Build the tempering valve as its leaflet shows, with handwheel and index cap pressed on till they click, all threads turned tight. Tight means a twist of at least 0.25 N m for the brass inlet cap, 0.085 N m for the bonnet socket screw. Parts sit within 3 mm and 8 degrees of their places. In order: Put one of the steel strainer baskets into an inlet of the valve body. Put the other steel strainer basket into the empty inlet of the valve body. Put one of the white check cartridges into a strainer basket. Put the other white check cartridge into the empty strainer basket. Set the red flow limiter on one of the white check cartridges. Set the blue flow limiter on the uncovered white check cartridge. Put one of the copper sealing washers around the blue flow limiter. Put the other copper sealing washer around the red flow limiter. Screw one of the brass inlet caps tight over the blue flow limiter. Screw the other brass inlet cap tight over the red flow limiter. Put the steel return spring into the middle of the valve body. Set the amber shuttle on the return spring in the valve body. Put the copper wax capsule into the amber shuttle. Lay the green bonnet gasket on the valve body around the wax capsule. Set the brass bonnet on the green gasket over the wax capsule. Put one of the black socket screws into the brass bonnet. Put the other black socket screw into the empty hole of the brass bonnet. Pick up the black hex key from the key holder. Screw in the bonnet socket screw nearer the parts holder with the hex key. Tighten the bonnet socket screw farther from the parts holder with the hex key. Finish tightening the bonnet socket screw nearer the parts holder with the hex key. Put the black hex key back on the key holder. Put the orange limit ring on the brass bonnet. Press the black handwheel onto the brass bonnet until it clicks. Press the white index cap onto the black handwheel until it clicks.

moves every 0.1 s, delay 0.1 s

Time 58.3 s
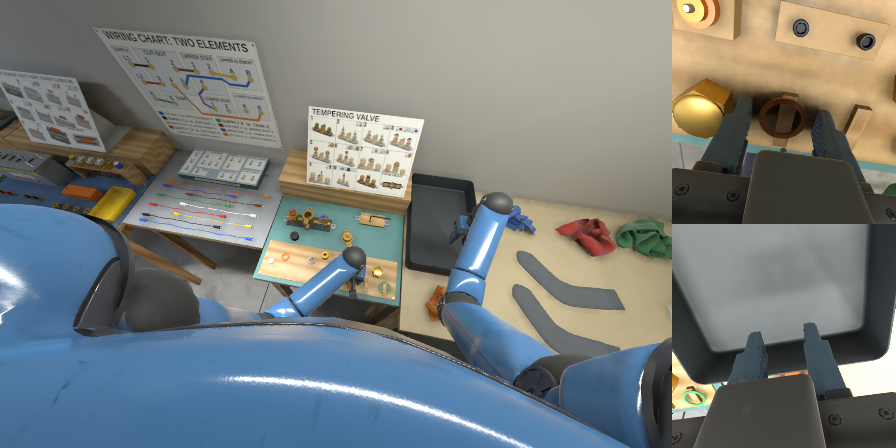C559 R614686343500600500598500482036e576641274 L515717315500600500598500482049e456650262 E511560

hold
hold
L499489500500500500497
L498479501
L494479506
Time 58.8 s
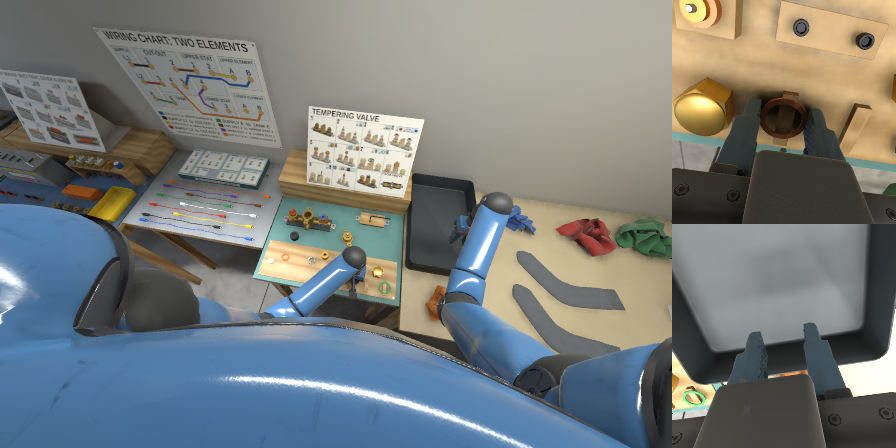C559 R614686343500600500598500482036e576641274 L515715315500600500598500482041e456650262 E511560

L489482513
L480485524
L472488533
L468491537
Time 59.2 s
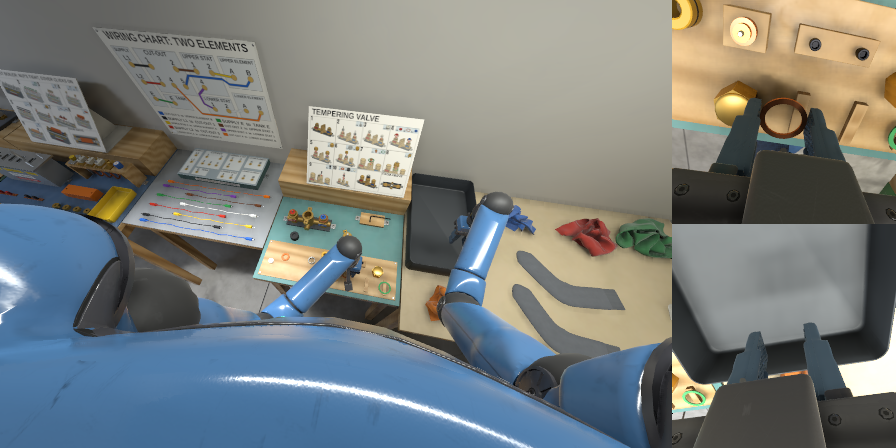C559 R614686343500600500598500482036e576641274 L508706323500600500598500482041e456650264 E511560

L467493538500500500500
L467493538
L467493538
L467493538
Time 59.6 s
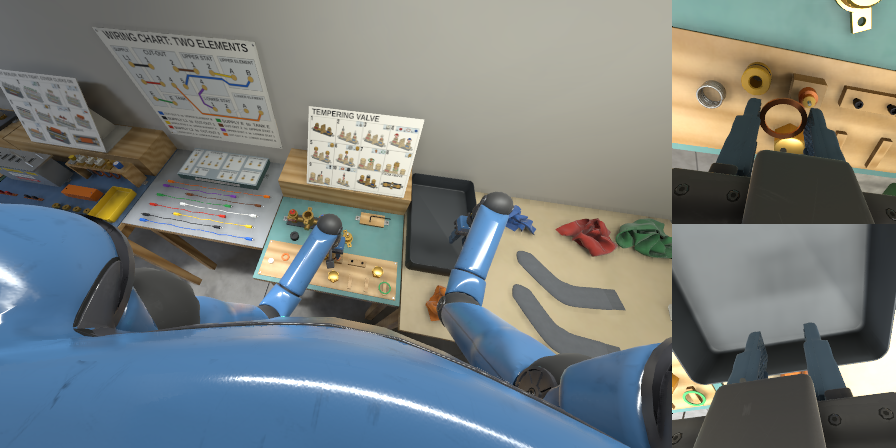C559 R614686343500600500598500482036e576641274 L496703338501600500598499482041e457650268 E511560

L467493539
L467493539
L467493538
L467493539
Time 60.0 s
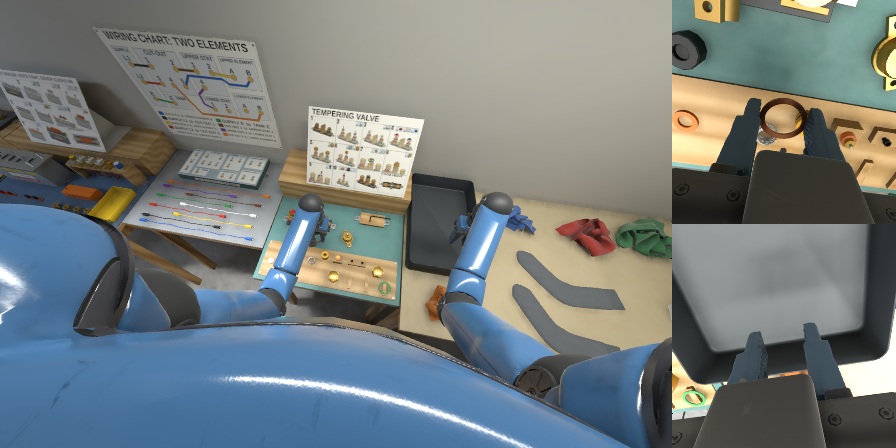C559 R614686343500600500598500482036e576641274 L481700355501600500598499482041e457648278 E511560

L467493539
L467493538
L468493537
L471495534
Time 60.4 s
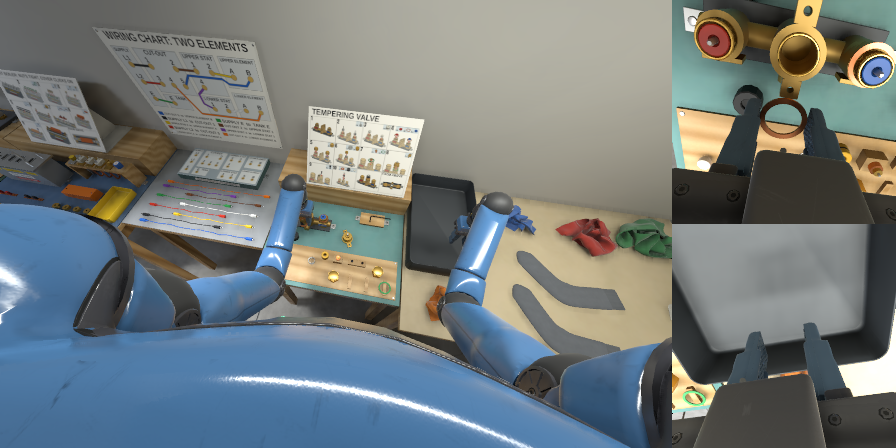C559 R614686343500600500598500482036e576641274 L464697374501600500598499482041e455642296 E511560

L475498529
L483503520
L491506510
L496504503
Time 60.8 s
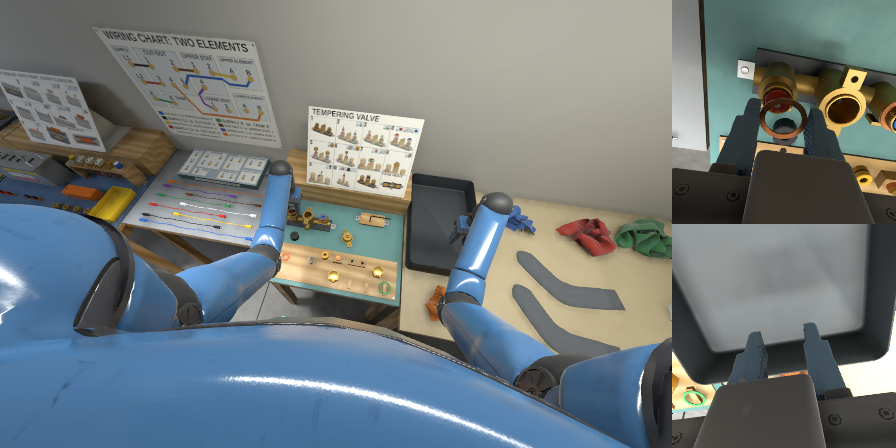C559 R614686343500600500598500482036e576641274 L456697384500600500598499482041e453638304 E511560

hold
hold
hold
L501505500
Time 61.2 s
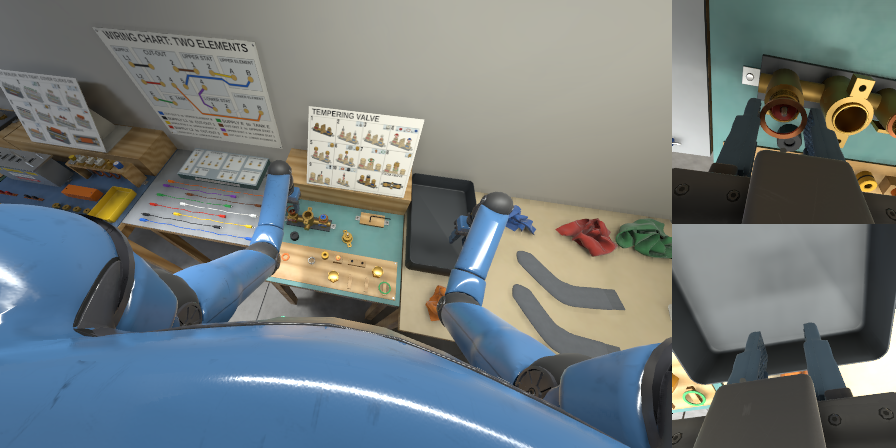C559 R614686343500600500598500482036e576641274 L454698385500600500598500482041e452637305 E511560

L501510500
L501511499
L500510500
L500509500
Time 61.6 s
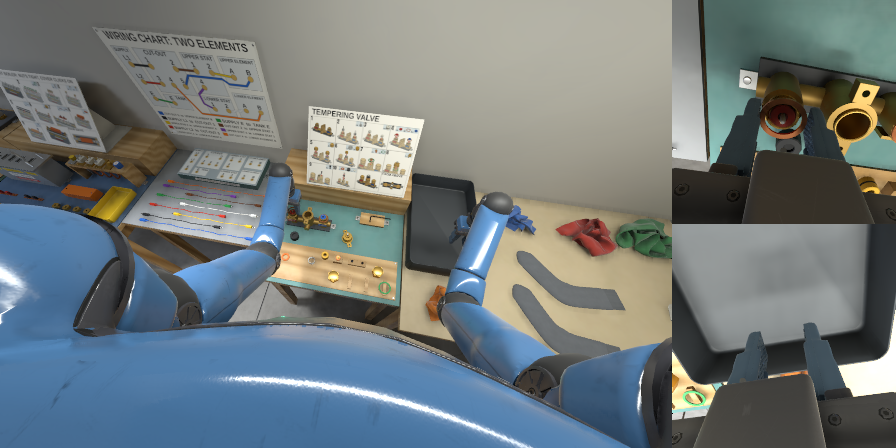C559 R614686343500600500598500482036e576641274 L455702385500600500598500482041e453637305 E511560

L500507500500500500509
L500504499
hold
L500500500
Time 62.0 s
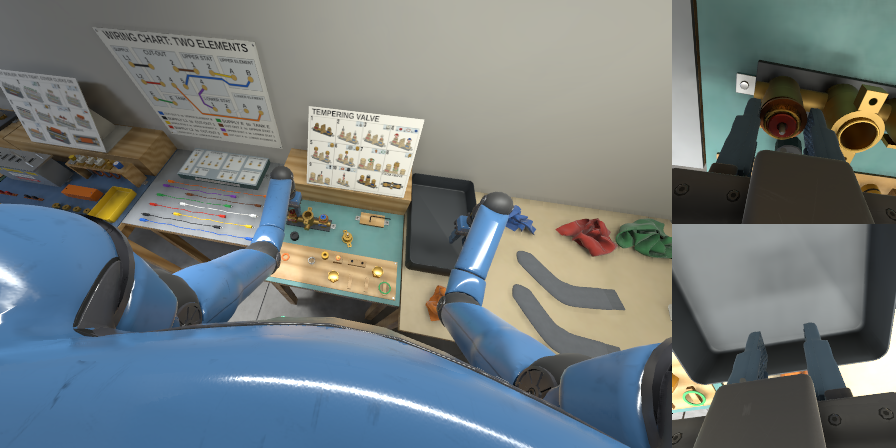C559 R614686343500600500598500482036e576641274 L455705385500600500598500482041e453637306 E511560

hold
hold
hold
hold
hold
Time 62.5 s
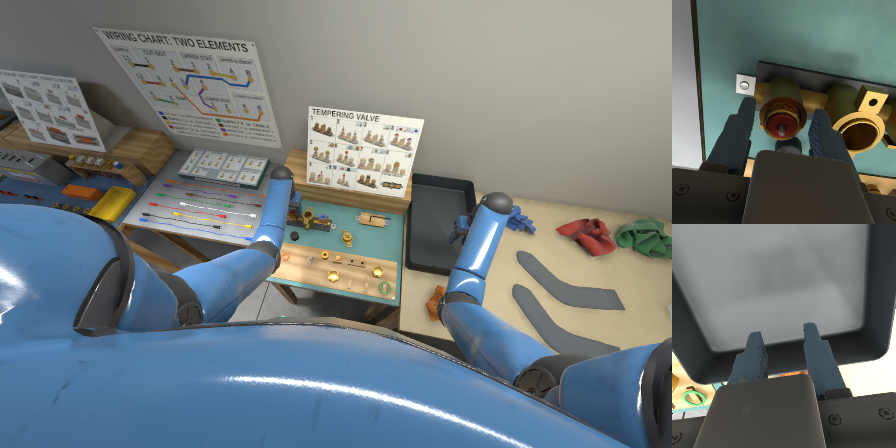C559 R614686343500600500598500482036e576641274 L455705385500600500598500482050e453637306 E511560

hold
L500491500
L500482499
L503480494
L508483487
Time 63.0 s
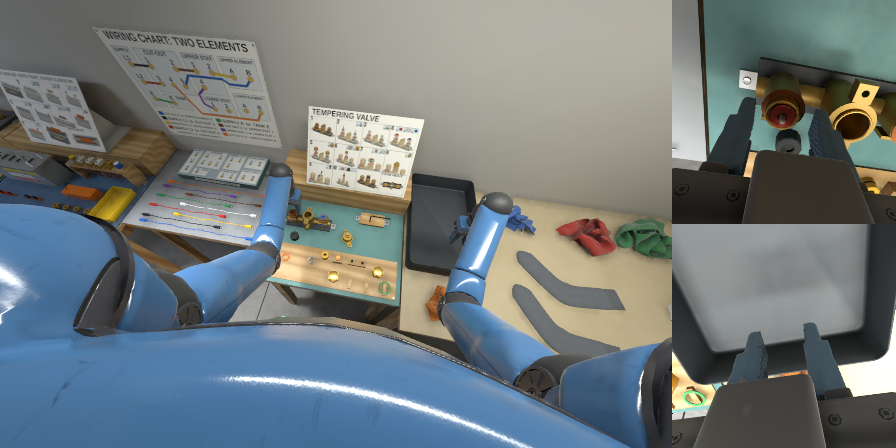C559 R614686343500600500598500482036e576641274 L455700385500600500598500482050e453637305 E511560

L515489478500499500500
L521497468500498500503
L525503462500498500500
L526506460500498500500
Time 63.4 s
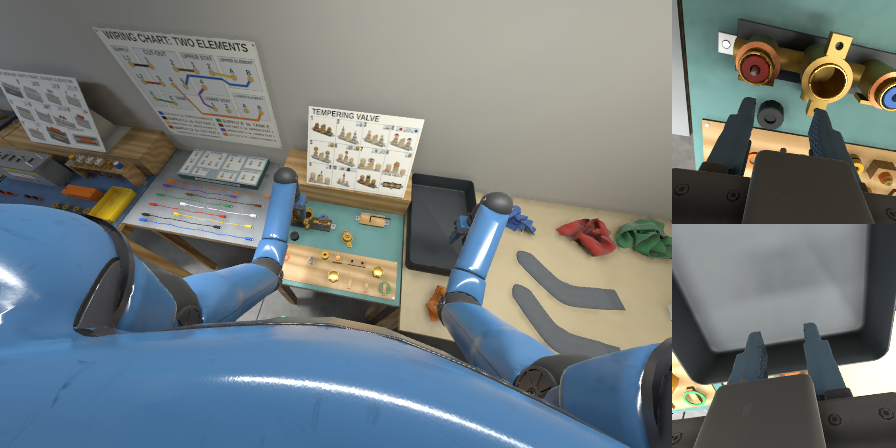C559 R614686343500600500598500482036e576641274 L462697374500600500599500484050e455642296 E511560

L527508459499497500500
L527508459499497500500
L527508459500497500500
L527508459500497499500
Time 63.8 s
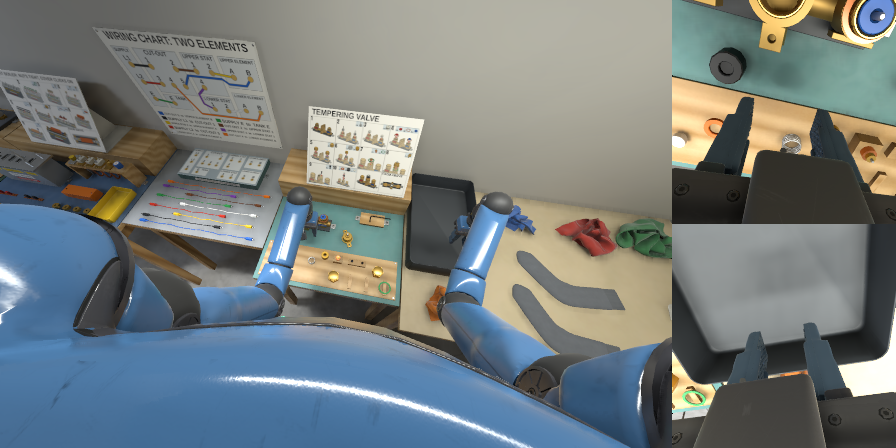C559 R614686343500600500598500482036e576641274 L476700353499600500599501489053e456648276 E511560

L527508459500497499500
L527507459499497500500
L527507460499497500500
L527508460
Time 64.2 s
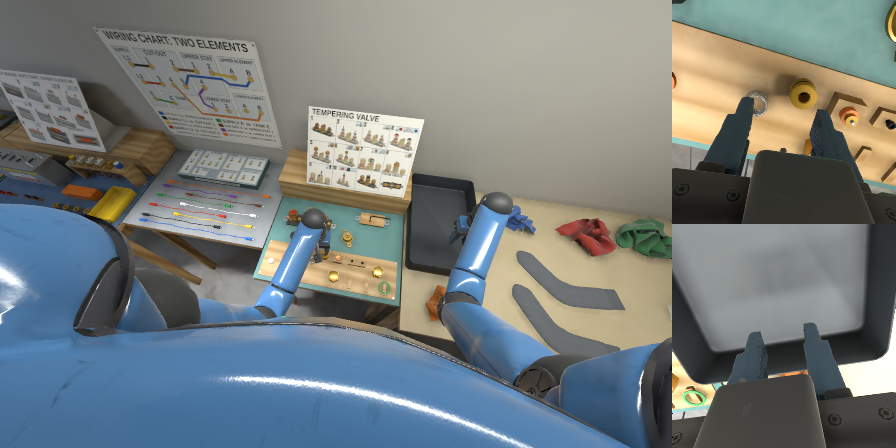C559 R614686343500600500598500482036e576641274 L486703338499600500600501493053e455650266 E511560

L525508461500498499500
L523507464
L518505473
L513503482
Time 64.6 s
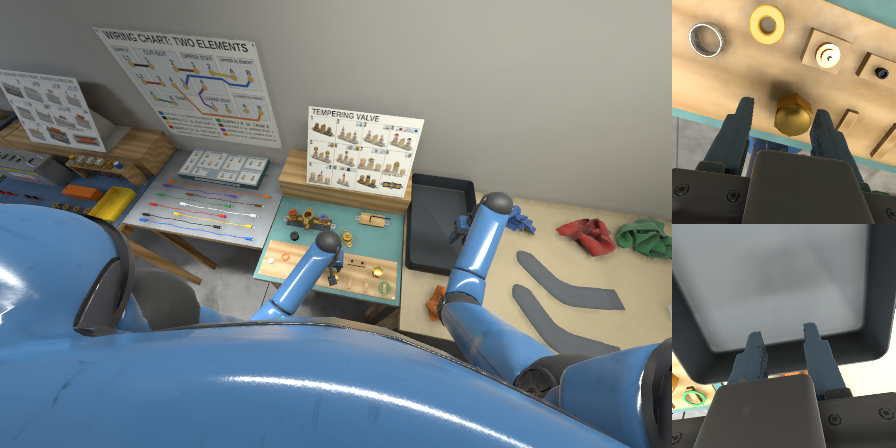C559 R614686343500600500598500482036e576641274 L497706322500600501600500495053e451650257 E511560

L507502491499499500500
hold
hold
hold
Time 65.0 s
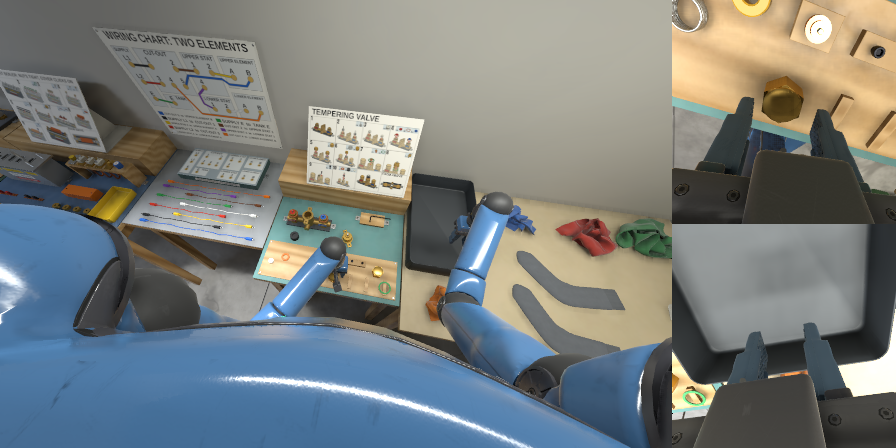C559 R614686343500600500598500482036e576641274 L500707318500600500600500496053e450650256 E511560

L499510499
L499521499
L499520500
L500513500
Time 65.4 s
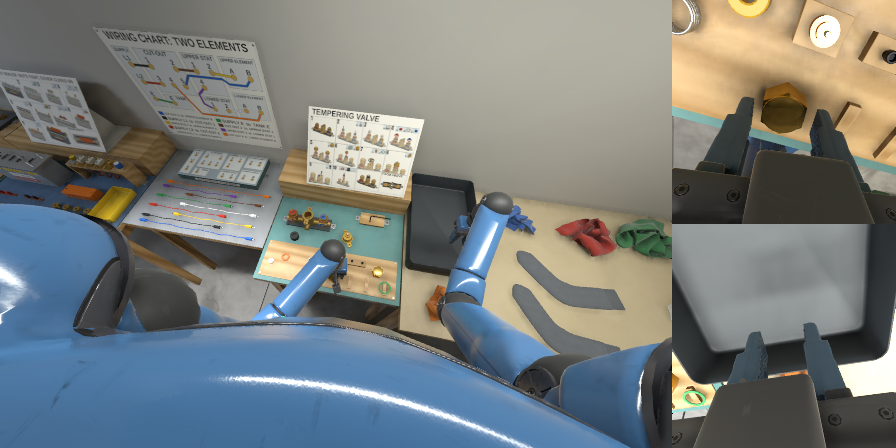C559 R614686343500600500598500482036e576641274 L499714318500600500600500496053e450650256 E511560

L500507500
hold
hold
L500499500501500499477
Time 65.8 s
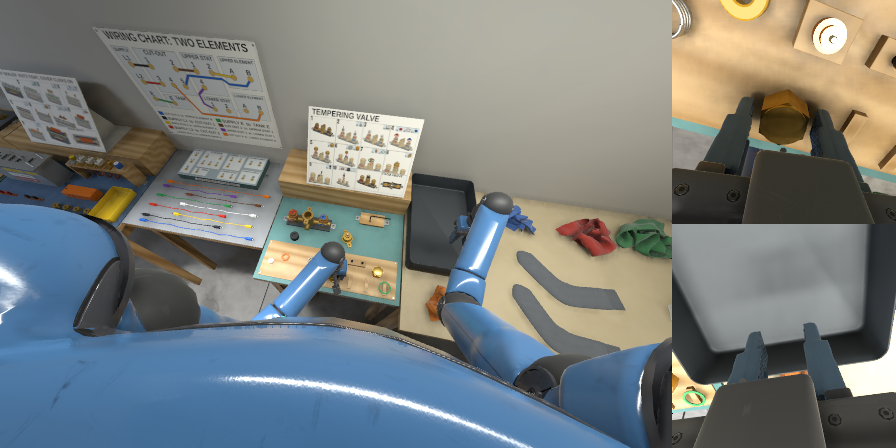C559 R614686343500600500598500482036e576641274 L499716318500600500600500496053e450650256 E511560

hold
L500500500500500500500
hold
hold
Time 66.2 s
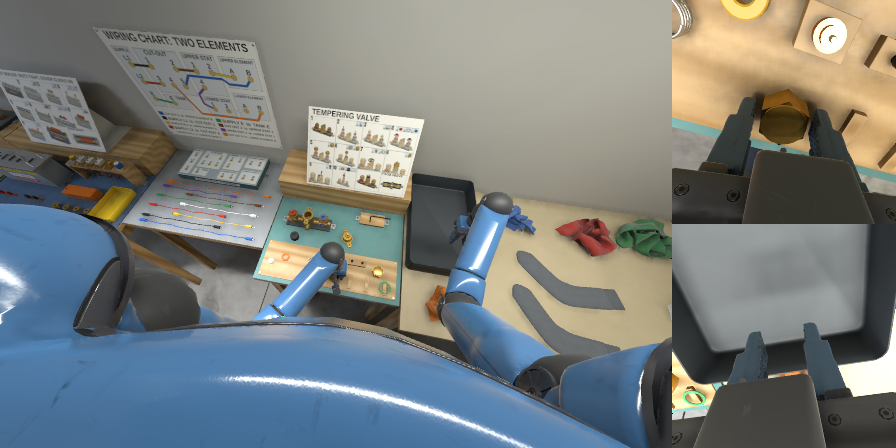C559 R614686343500600500598500482036e576641274 L499716318500600500600500496043e449650256 E511560

hold
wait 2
L500492502
L499483507500498500500
L497479519500485500500
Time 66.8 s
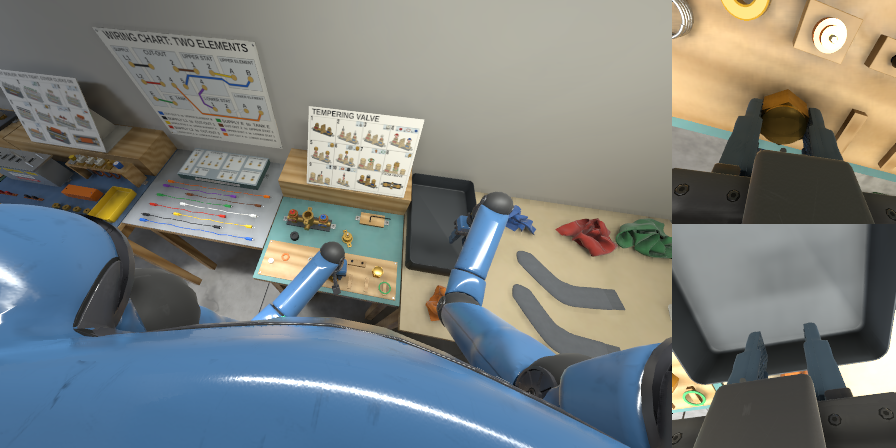C559 R614686343500600500598500482036e576641274 L499713319500600500600500496039e450650256 E511560

L495479529500470500500
L493480535500461500500
L493483536500457500500
L493486536500455500500
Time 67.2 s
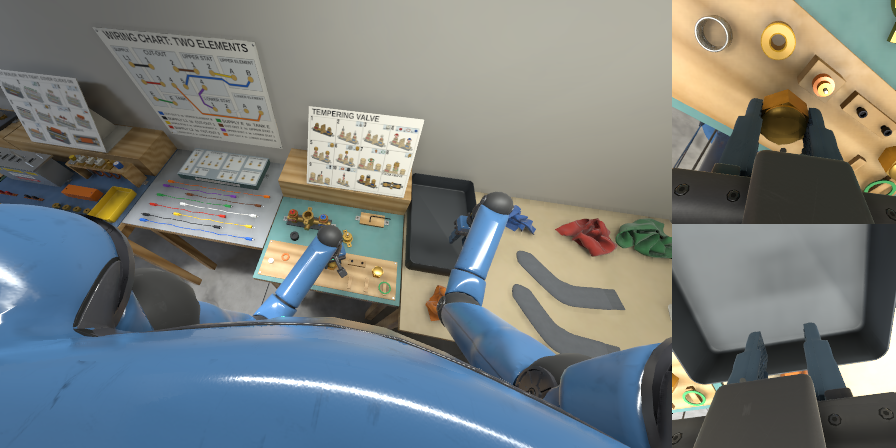C559 R614686343500600500598500482036e576641274 L497705332501600500591499542039e455650265 E511560

L493488536500455500500
L493489536500455500500
L494490536500455501500
L494490536500455501500
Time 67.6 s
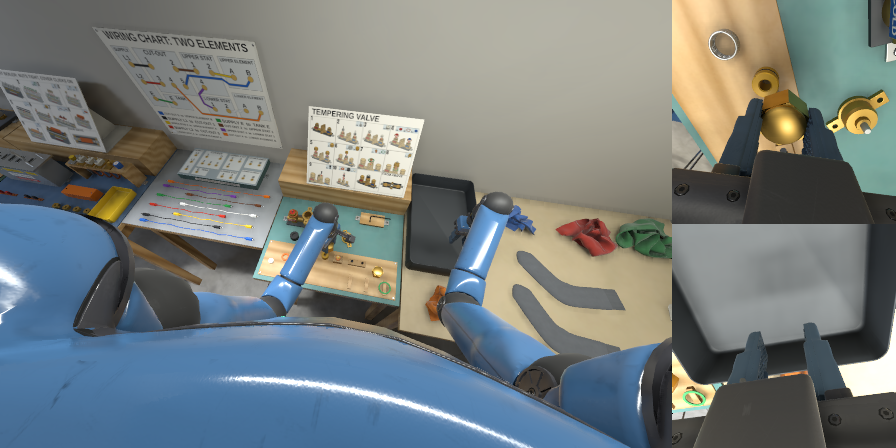C559 R614686343500600500598500482036e576641274 L494700346501600500551500586039e459649274 E511560

L493489536500456500500
L493489537501455500500
L493489537501455500500
L493491537500456500500
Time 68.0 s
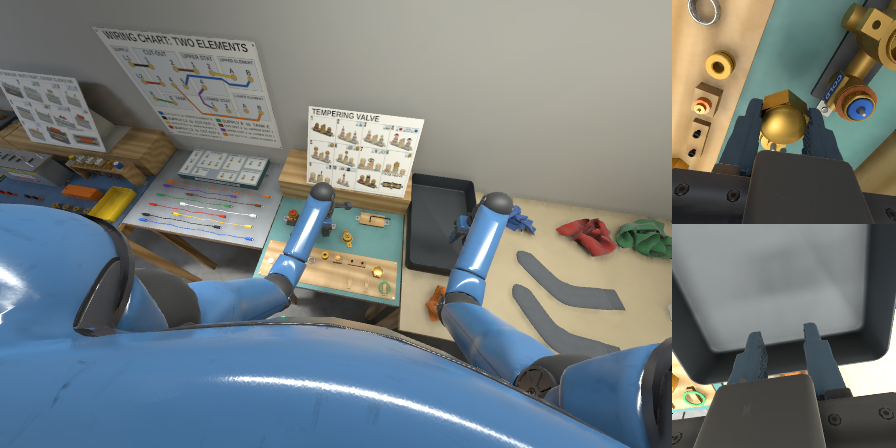C559 R614686343500600500598500482036e576641274 L491695364500600500476500597039e463643291 E511560

L493494535500460500500
L495498527501471500500
L497502517501484500500
L499502507500493500500
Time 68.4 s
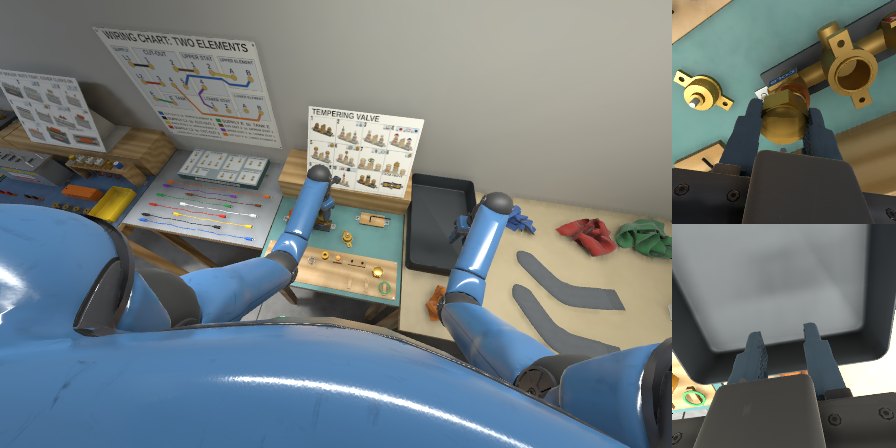C559 R614686343500600500598500482036e576641273 L488694376500600500434500575039e464639300 E511560

hold
hold
L500499500
hold
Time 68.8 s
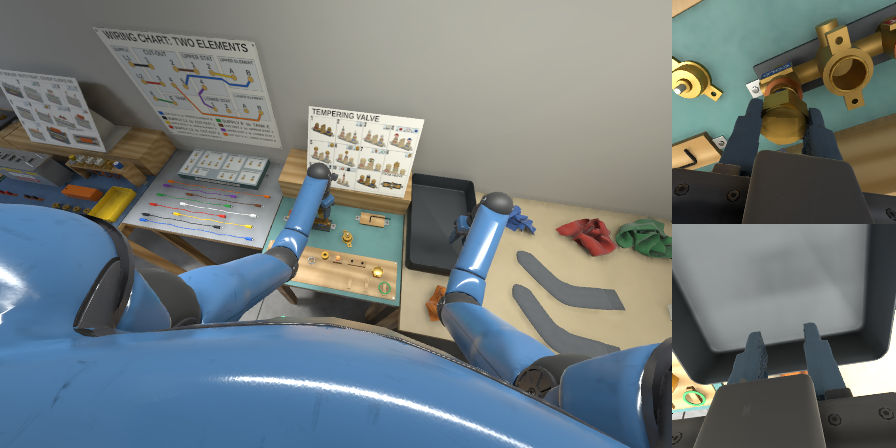C559 R614686343500600500598500482036e576641274 L488694379500600500429500570039e465638302 E511560

L500502500
L500506500
L500509499
L500509499
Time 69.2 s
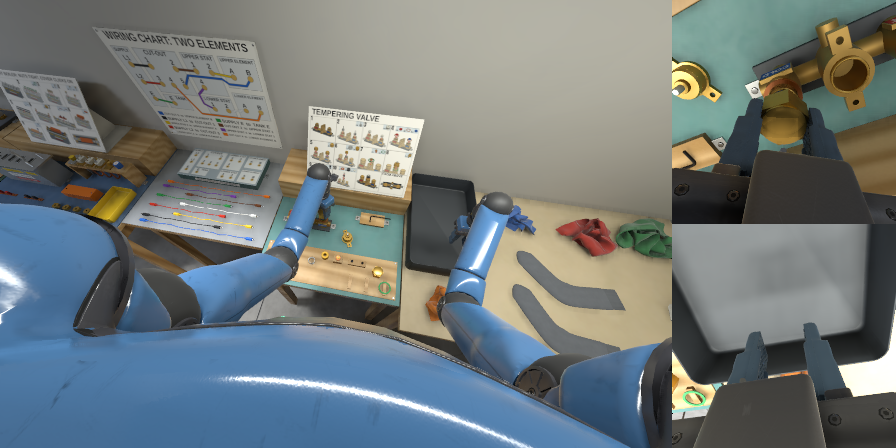C559 R614686343500600500598500482036e576641274 L488696379500600500429500571039e465638302 E511560

L500509500
L500508500
L500505500501512500500
L500502501501533500500
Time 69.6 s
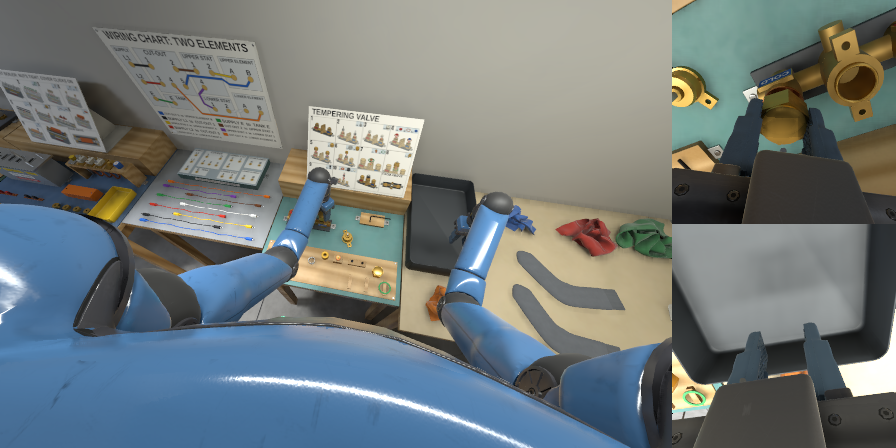C559 R614686343500600500598500482036e576641274 L488700379500600500431500572039e465638302 E511560

L500502501501548500500
L500502501501553500500
L500502501501553500500
L500502501500553500500
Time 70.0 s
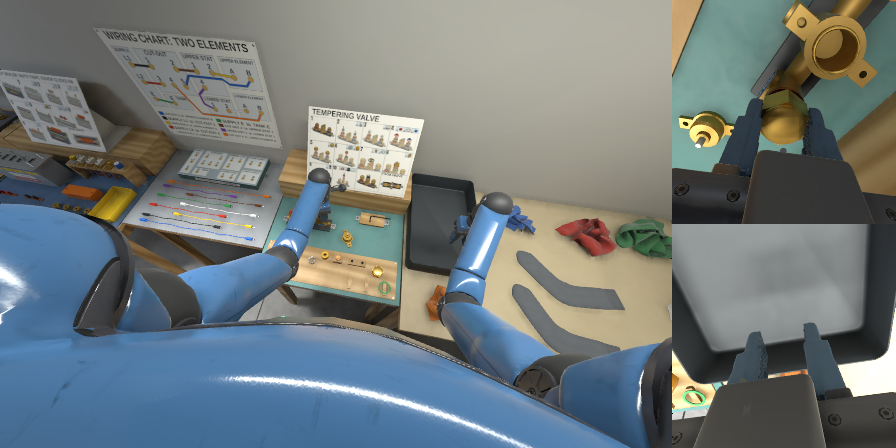C559 R614686343500600500598500482036e576641274 L488700379500600500484500599039e465638303 E511560

L500501501500553500500
L500501500500553499500
L500501500500553499500
L500501500500553500500
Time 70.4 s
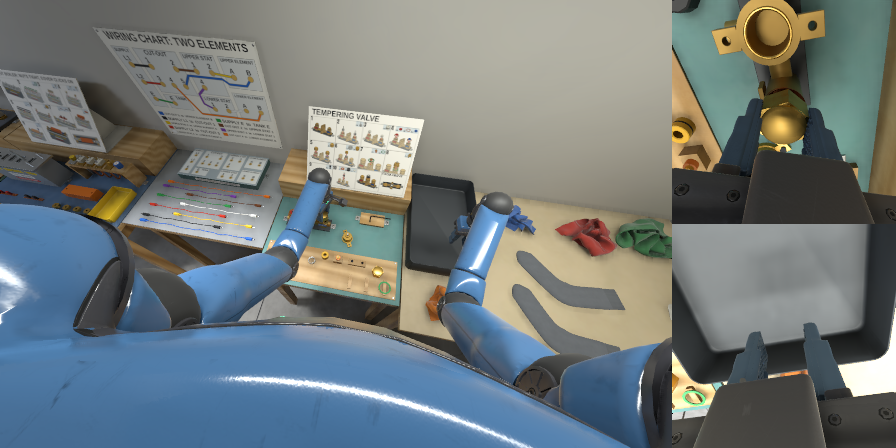C559 R614686343500600500598500482036e576641274 L488700379500600500559500581039e465638303 E511560

L500501500500553500500
L500501500500553499500
L500501500500553500500
L500501500500553500500
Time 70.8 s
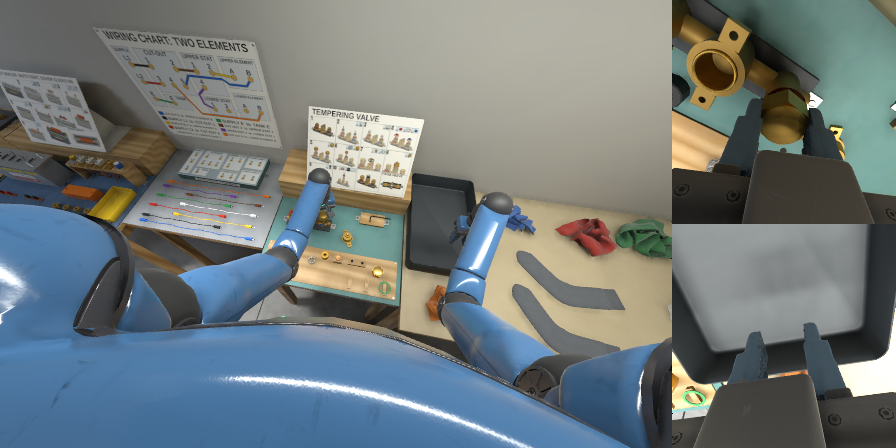C559 R614686343500600500598500482036e576641274 L488700379500600500600500503039e465638302 E511560

L500501500500553500500
L500501500500553500500
L500501500500552500500
L500501500500552500500
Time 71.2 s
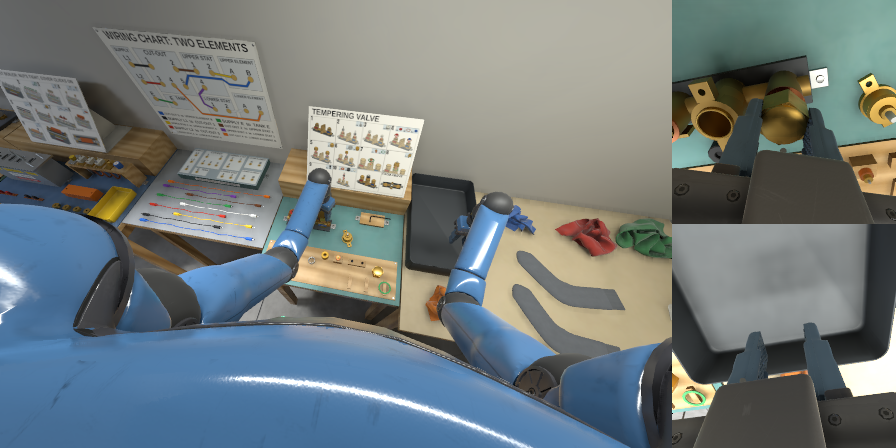C559 R614686343500600500598500482036e576641274 L488700379500600500578500438039e465638302 E511560

L500501500500553500500
L499501500500553500500
L499501500500553500500
L499501501500553500500
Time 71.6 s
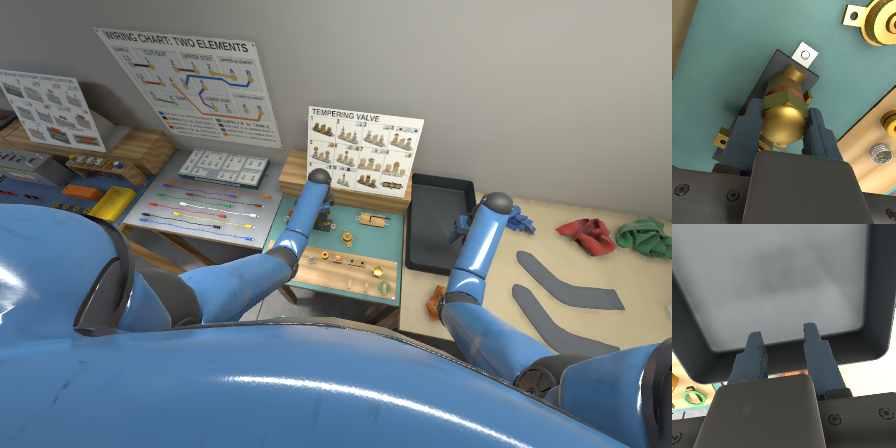C559 R614686343500600500598500482036e576641274 L488701379500600500500500400039e465638302 E511560

L500501501500552500500
L500501501500552500500
L500501501500553500500
L500501501500553500500
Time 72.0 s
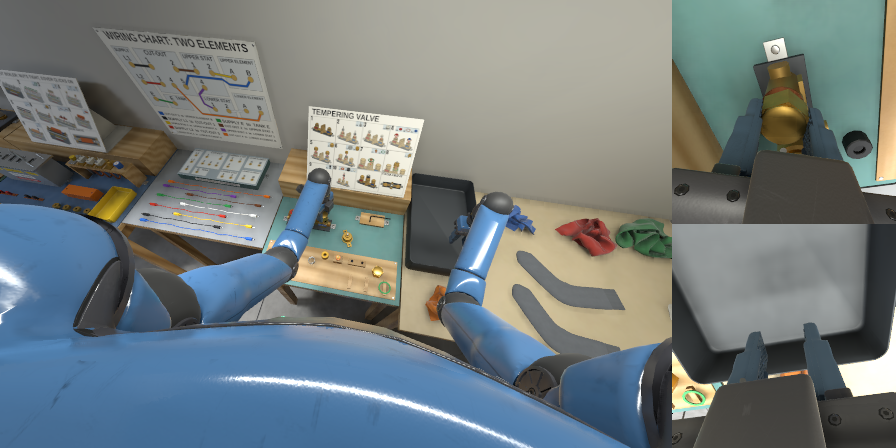C559 R614686343500600500598500482036e576641274 L488701379500600500436500423039e465638303 E511560

L500501501500541500500
L500500501500520500500
hold
hold
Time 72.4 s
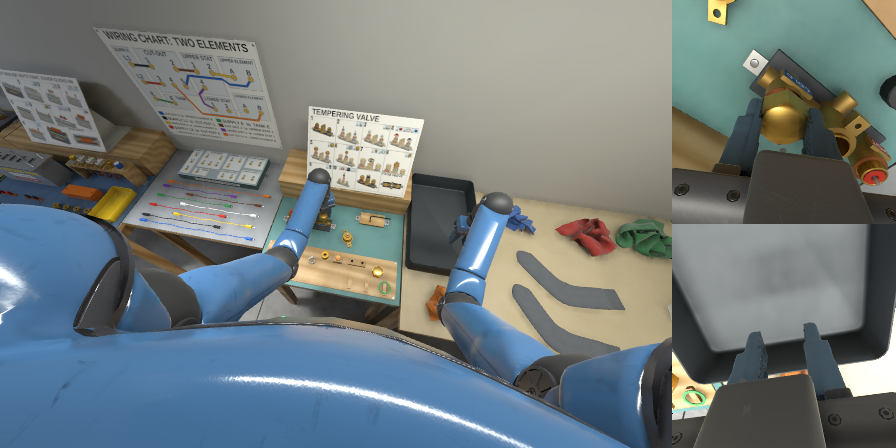C559 R614686343500600500598500482036e576641274 L488701379500600500404500471039e465638302 E511560

L500501501500500500513
hold
hold
hold
hold
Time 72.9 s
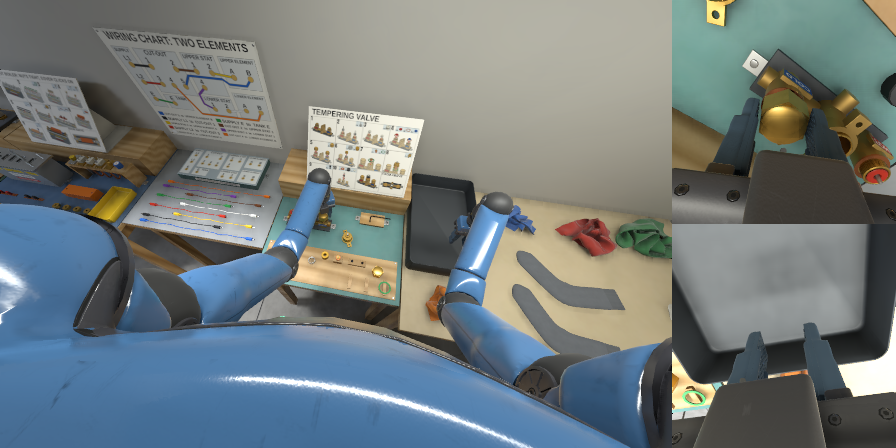C559 R614686343500600500598500482036e576641274 L488701379500600500404500471051e465638302 E511560

hold
L500499499500496500500
L500499499500477500500
L500499500500457500500
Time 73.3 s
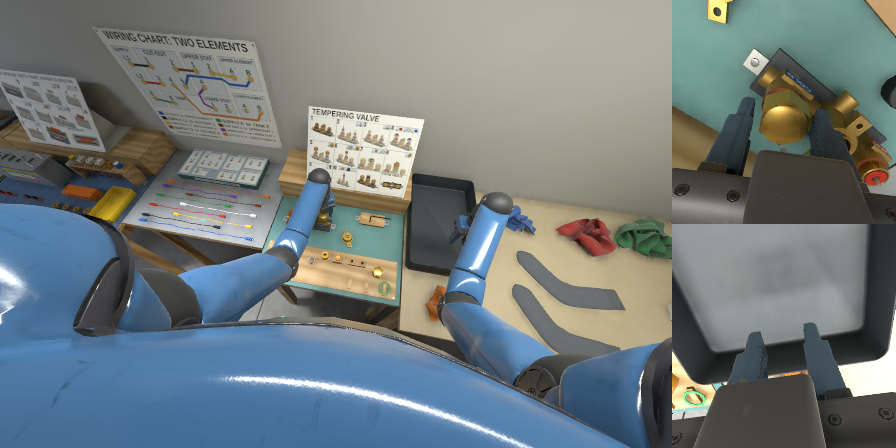C559 R614686343500600500598500482036e576641274 L488701379500600500407500464052e465638302 E511560

L500500500500449500500
L500500500500447500500
L499500500500447500500
L499500500500447500500
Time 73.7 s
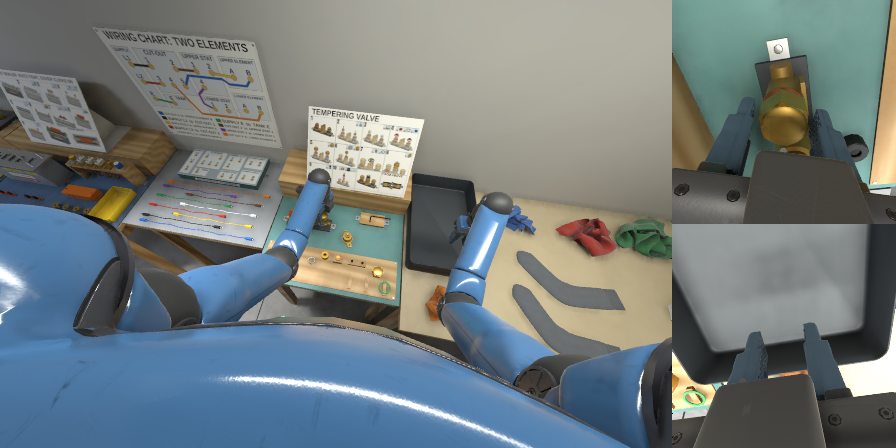C559 R614686343500600500598500482036e576641274 L488701379500600500458500409052e465638302 E511560

L500500499500447500500
L500499499500447500500
L500499500500447500500
L500500500499447500500
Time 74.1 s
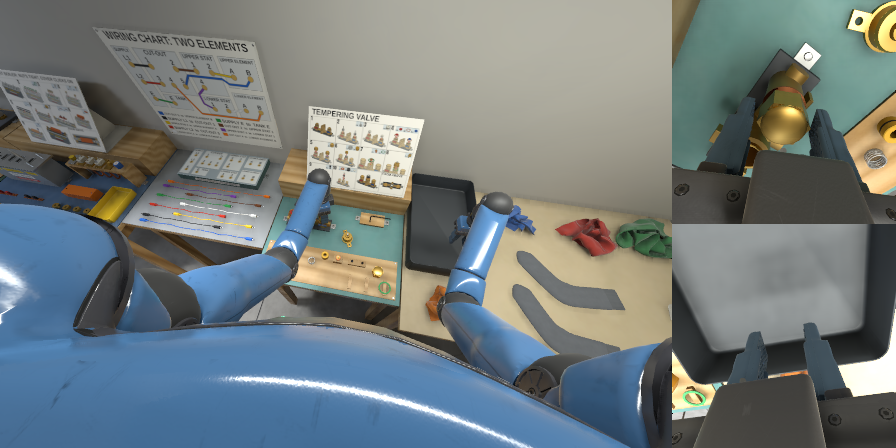C559 R614686343500600500598500482036e576641274 L488701379500600501536500407052e465638302 E511560

L500500500499447500500
L500500500500447500500
L500500500500448500500
L500499500500447500500
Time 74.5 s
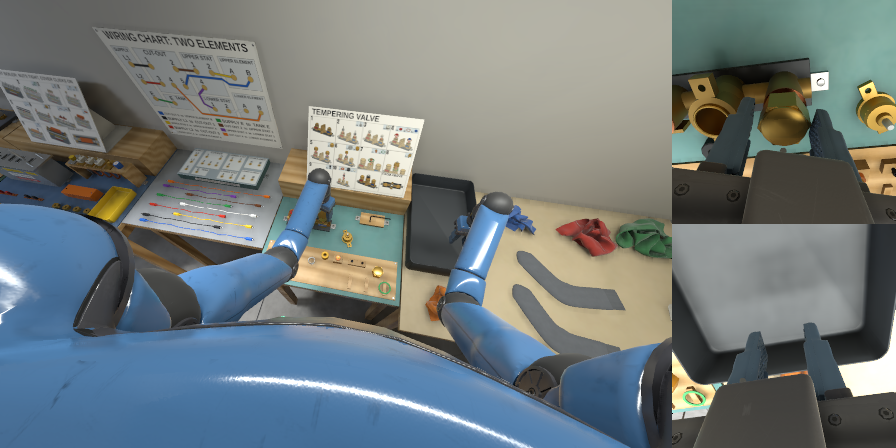C559 R614686343500600500598500482036e576641274 L488701379500600500592500461052e465638302 E511560

L500499500500447500500
L500500500500447500500
L500500500500447500500
L500499500500447500500
